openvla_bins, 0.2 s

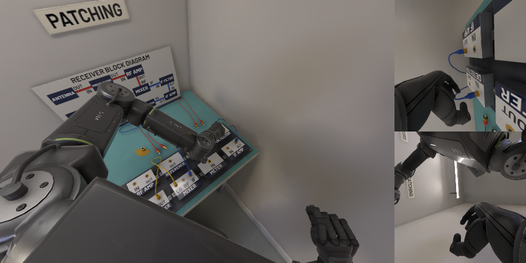R 259 167 329, -4 -85 53, -41 -47 -78, 12, tips 14 22 90, 14 57 91, 5 36 63, -8 34 55, -18 33 50. L 72 -6 664, -19 -25 95, -95 28 -12, 12, tips 14 -22 91, 14 -57 92, 5 -37 63, -8 -34 55, -18 -33 50. Base. Head 22 53. Camera 1450, 0 -60 -80

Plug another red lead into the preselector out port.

128 128 128 128 128 128 39 128 128 128 128 128 128 128 128 128 128 128 128 128 128 128 118 106 114 101 128 101 39 128 128 128 128 128 128 128 128 128 128 128 128 128 128 128 128 128 128 128 128
